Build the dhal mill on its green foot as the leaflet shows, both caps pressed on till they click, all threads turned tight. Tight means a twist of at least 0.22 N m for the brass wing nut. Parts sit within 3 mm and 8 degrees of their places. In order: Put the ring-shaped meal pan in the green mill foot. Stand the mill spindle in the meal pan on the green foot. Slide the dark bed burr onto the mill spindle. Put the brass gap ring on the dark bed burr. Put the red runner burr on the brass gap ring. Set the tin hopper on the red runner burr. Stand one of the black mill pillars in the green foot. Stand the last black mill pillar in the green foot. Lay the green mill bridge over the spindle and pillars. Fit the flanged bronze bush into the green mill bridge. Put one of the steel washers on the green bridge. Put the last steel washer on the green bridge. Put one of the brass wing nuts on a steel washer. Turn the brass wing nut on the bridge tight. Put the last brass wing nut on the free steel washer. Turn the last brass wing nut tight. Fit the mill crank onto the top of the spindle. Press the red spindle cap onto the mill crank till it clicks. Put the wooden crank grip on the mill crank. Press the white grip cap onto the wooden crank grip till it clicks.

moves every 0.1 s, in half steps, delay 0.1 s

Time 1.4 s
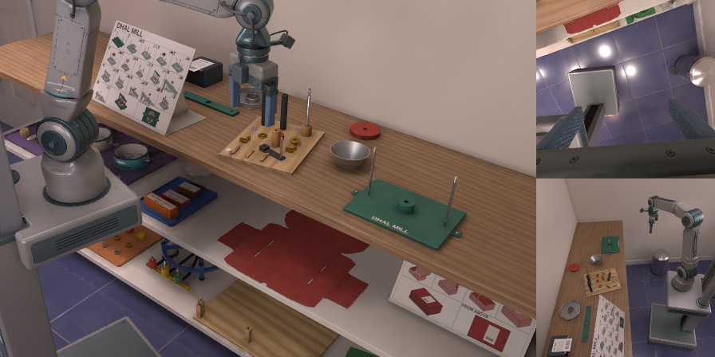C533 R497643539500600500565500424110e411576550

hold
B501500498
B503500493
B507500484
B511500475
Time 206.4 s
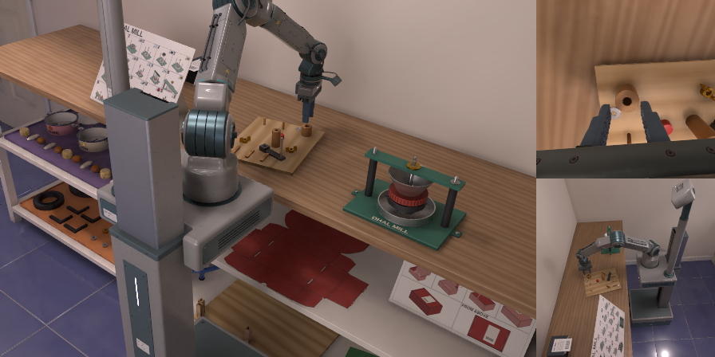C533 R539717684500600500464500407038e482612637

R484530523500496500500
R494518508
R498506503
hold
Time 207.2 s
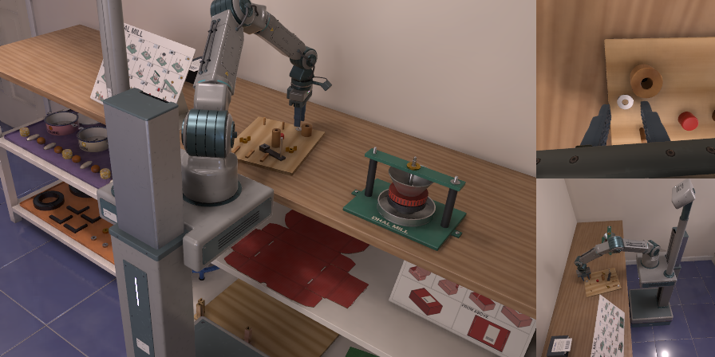C533 R534725691500600500466500406038e481618641

R502522501
R501516498
R501514498
hold
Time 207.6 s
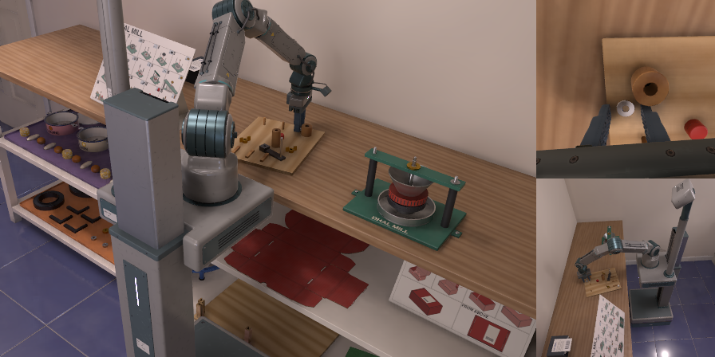C533 R534730691500600500466500406038e481621642

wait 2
R500502500
R500502500500500500497
hold
R498500499500500500497
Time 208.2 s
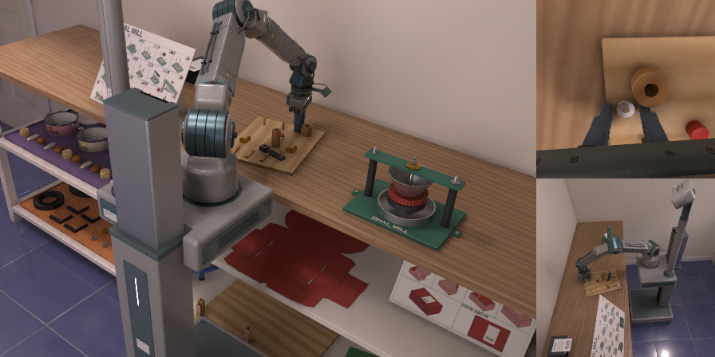C533 R534730691500600500466500406035e482621642

hold
R500500500500500500497
hold
R502500501500500500497
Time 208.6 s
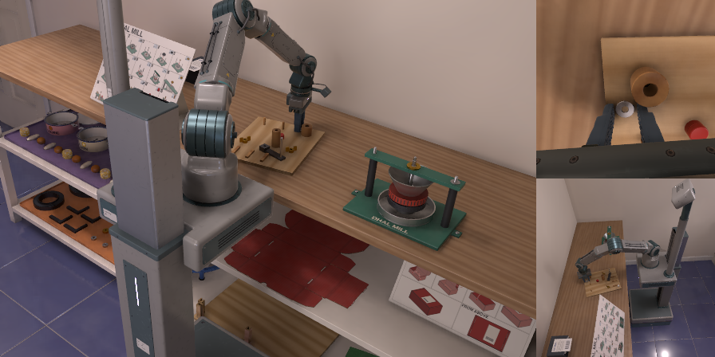C533 R534730691500600500466500406029e482621642

hold
R500500500500500500497
hold
R500500500500500500497
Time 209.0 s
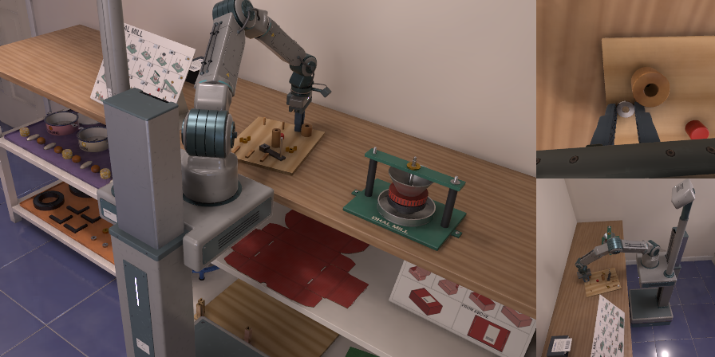C533 R534730691500600500466500406022e482621642

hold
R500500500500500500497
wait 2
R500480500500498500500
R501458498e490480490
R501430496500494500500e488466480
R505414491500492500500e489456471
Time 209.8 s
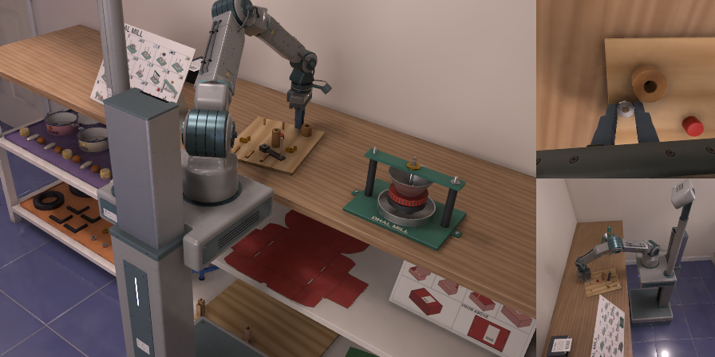C533 R534726691500600500467500406022e481618641

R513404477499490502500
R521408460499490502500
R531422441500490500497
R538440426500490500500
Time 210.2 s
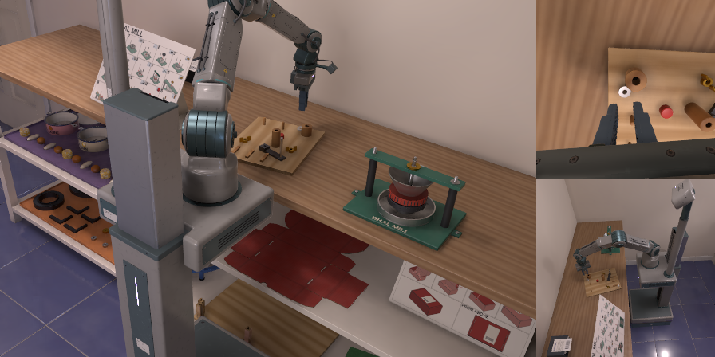C533 R537707687500600500474500403019e480608633

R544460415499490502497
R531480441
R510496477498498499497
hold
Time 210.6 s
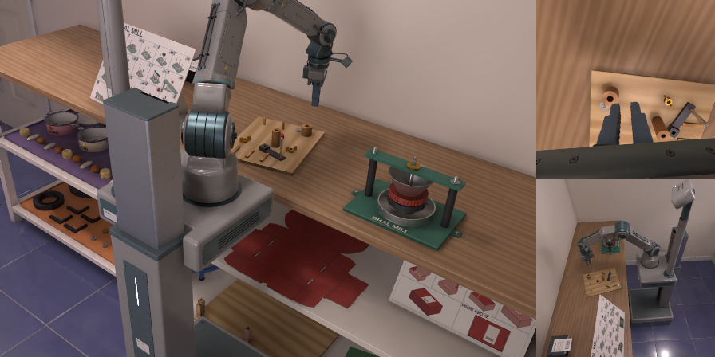C533 R545697671499600501480500402013e483598624

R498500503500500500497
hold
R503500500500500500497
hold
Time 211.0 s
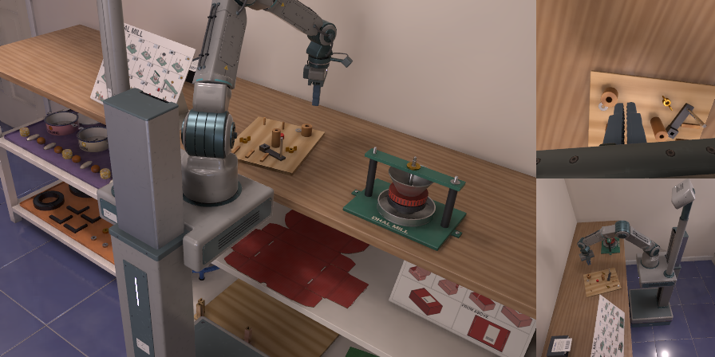C533 R545697671500600500480500402003e483598624

R498502503
R493512509500502500500
R487526520500504500532
R478542534500506500500
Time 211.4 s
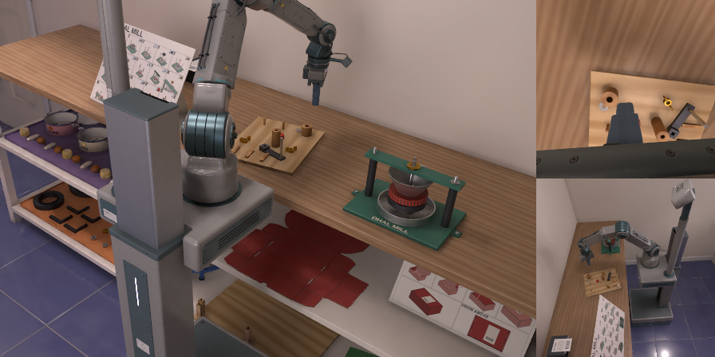C533 R544698672500600500480500402000e483599624

R473554545500508500500
R469564549500508500500
R468568551500508500500
R473566545500510500500
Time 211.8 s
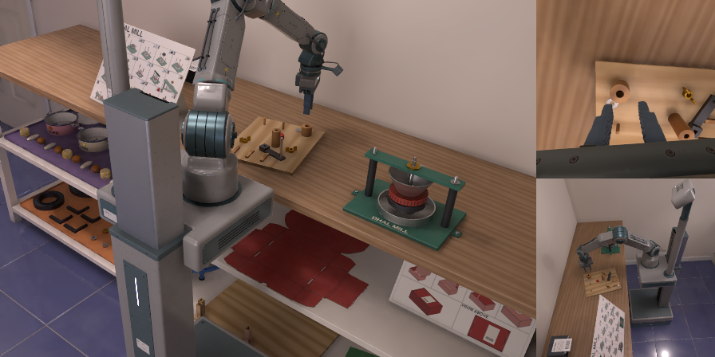C533 R539709681500600500475500403032e481606632

R478558534501510498500
R487544523501510498500
R493530509500508500500
R498514503
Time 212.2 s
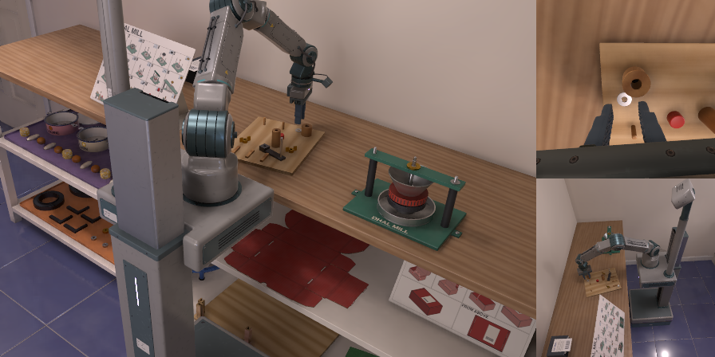C533 R534722688500600500468500405032e480615639

hold
hold
hold
R503512500503500500500
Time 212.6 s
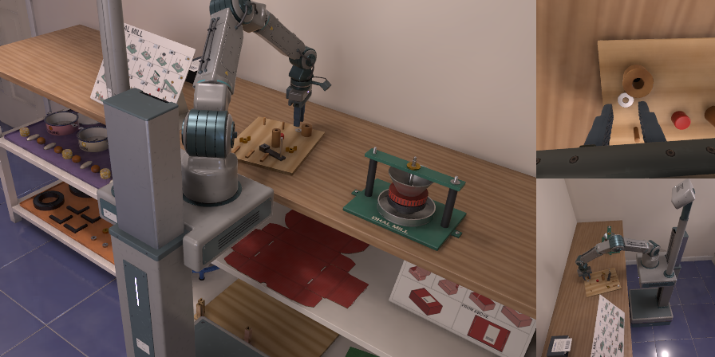C533 R533724689500600500466500406032e480616639

R503524500
R501528498
R501524498
R500520497
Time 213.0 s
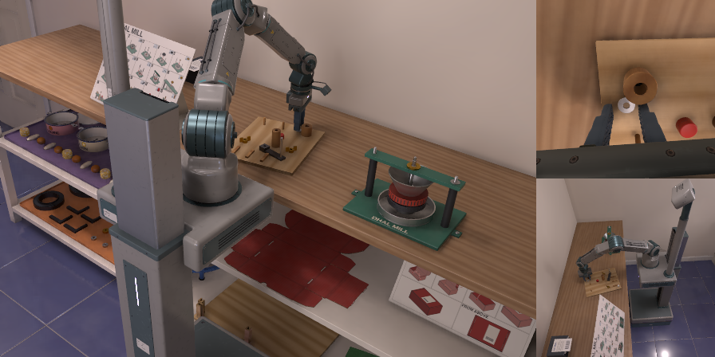C533 R534728689500600501466501406032e481617640

R501514498
R500508500
hold
hold
R500504500
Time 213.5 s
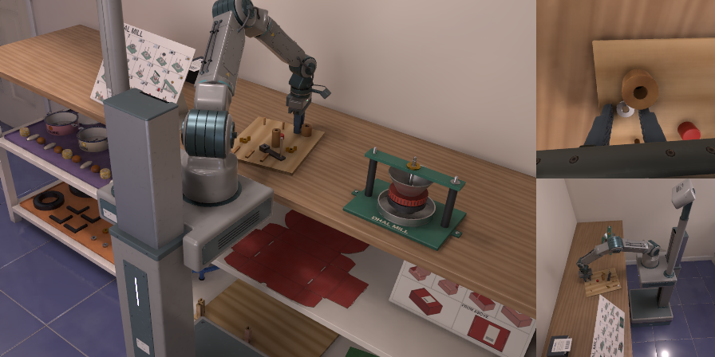C533 R534730689500600501466501406032e482619641

R500502500501500498497
R500502500501500498496
hold
R502502501500500500497
hold
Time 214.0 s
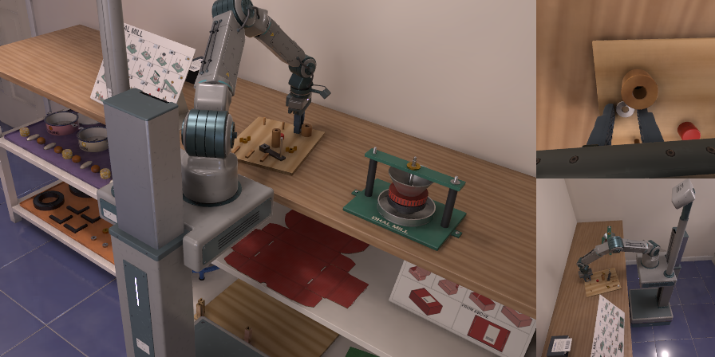C533 R534730689501600501466501406028e482619641

R500502500502500501497
hold
hold
hold
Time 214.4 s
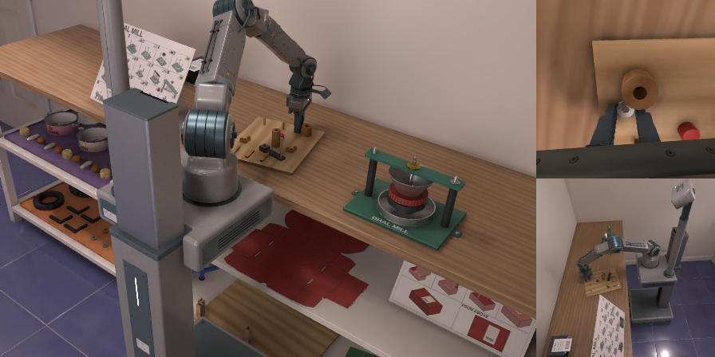C533 R534730689500600501466501406024e482619641

hold
R500480500
R500456500500498500500
R502426497501494498500e483462476
R507406488500490500500
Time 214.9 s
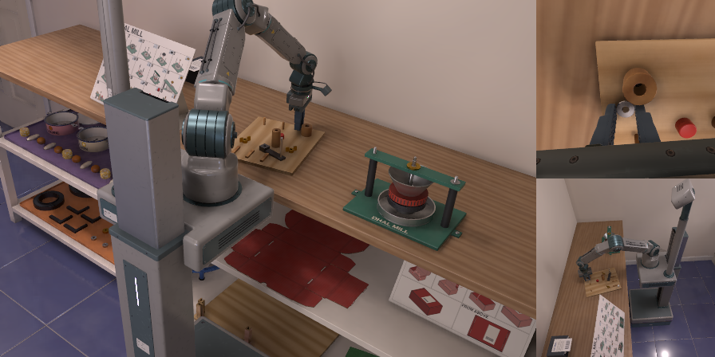C533 R534726689500600501467501406024e481616639

R515400471500488500500
R524408453500488500500
R536428432499488502500
R544448418499488502500
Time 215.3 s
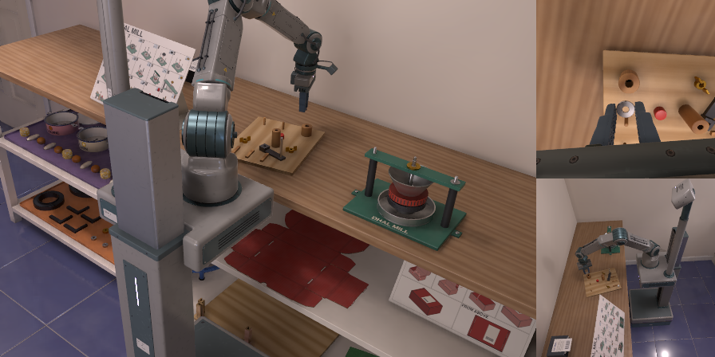C533 R537706683500600502475502403024e480604630

R552466408500490500500
R553478404498490499500
R552486401497490500500
R554488402499490502500e526478464
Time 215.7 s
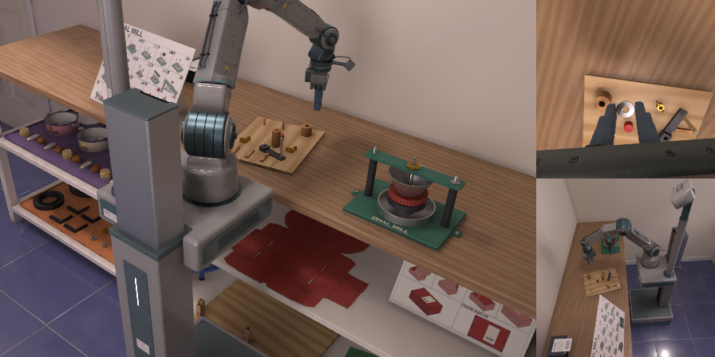C533 R547697664500600502483502402024e485595619

R554488402500490500500
R551488403500490500500
R551486403500490500500
R552486401499490502500
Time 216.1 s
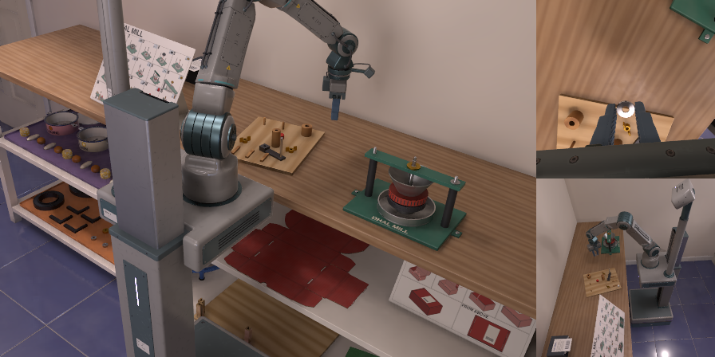C533 R559695643500600502490502400024e491590611

R554488402499490502500
R553488404500492500500
R552488401498492499500
R551486403498490499500
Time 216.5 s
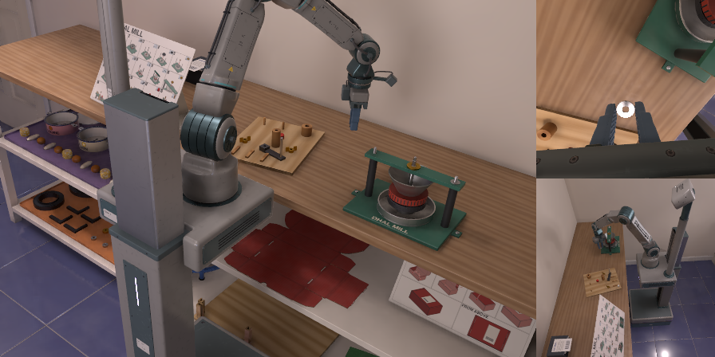C533 R570692622499600502497502400024e498587603

R551488410500490500500
R546490416500492500500
R534492435499494502500
R523492457
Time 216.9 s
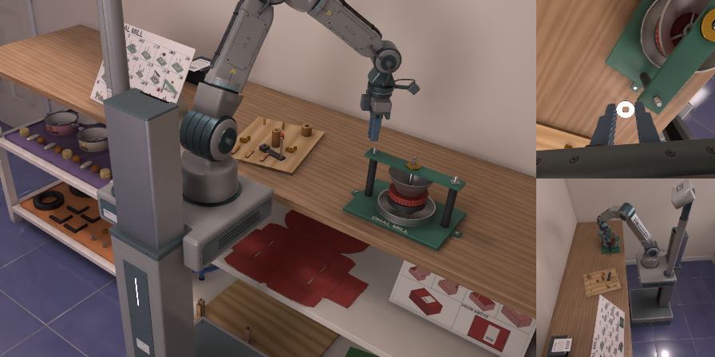C533 R581690602499600502504502400024e506587596

R510496480498498499500
R503500492e501502506
R500500500
hold
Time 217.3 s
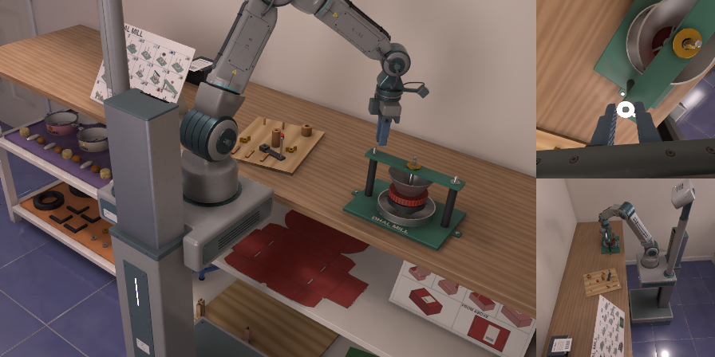C533 R584689596499600501506501400024e508587595

hold
hold
R492504494
R484506488
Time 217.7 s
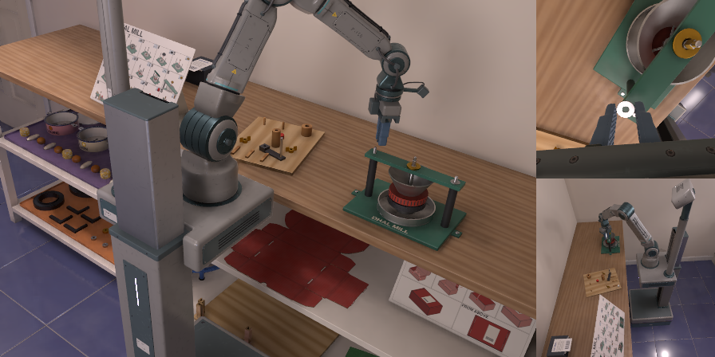C533 R584689597499600501506501400024e508587595

R483506486
R486504489
R489504491
R494504495
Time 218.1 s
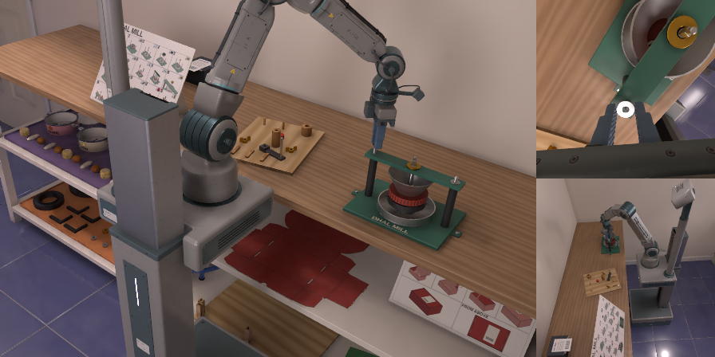C533 R581690594499600501506501400024e506586594

R497508498
R500512500
R500510500
hold
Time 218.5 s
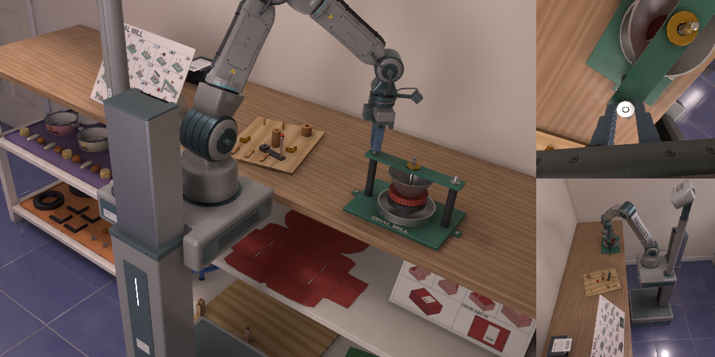C533 R580692594499600501506501400024e506586594

hold
hold
R500508500
R500518500
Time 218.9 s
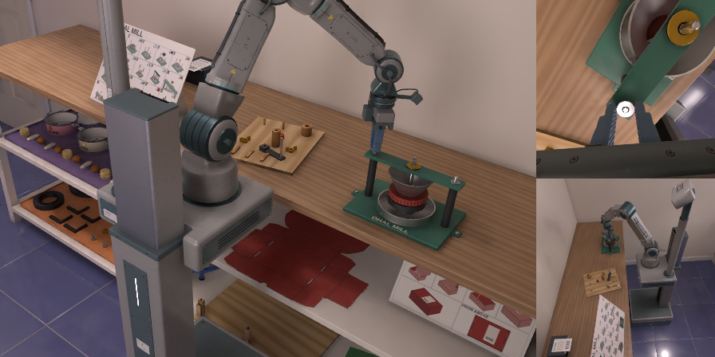C533 R580692594499600501506501400024e507586594

R500520500
R500516500
hold
hold
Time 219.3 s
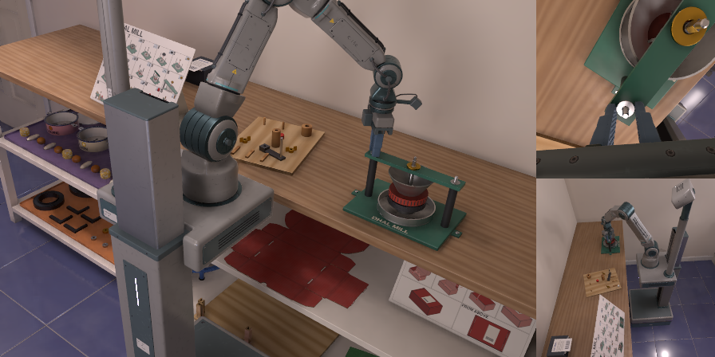C533 R580696594500600501506501400024e508587595

hold
R500502500
R500502500502500501511
hold
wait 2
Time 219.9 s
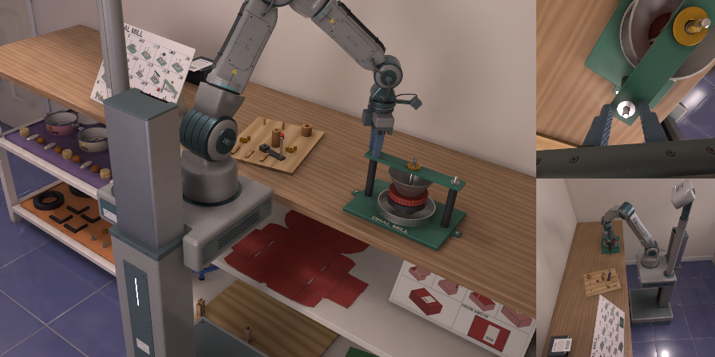C533 R580696594499600502506502400034e508587594

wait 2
R497480500499498502500
R489460507498496503500
R466454527499492504500
R440464547499488507500
